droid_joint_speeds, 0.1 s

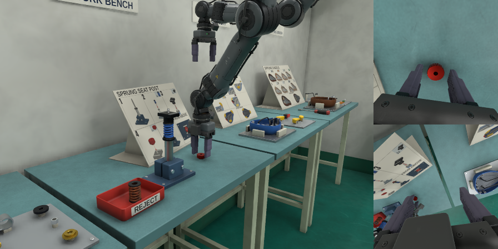R joints 31 -11 -18 69 1 -101 21, 571 -40 378, 0 0 -100, 0 -100 0, 94. L joints 7 -12 2 44 18 -49 88, 363 152 27, 0 0 -100, -98 -20 0, 51. Torso joints 771. Base. Camera -397 822 376, 76 -60 -23, -62 -79 0

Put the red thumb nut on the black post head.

[0.00, 0.00, 0.00, 0.00, 0.00, 0.00, 0.00, 0.00, 0.15, 0.02, 0.05, -0.33, -0.08, 0.18, 0.07, 0.46, 0.000, 0.000, 0.000, 0.00]
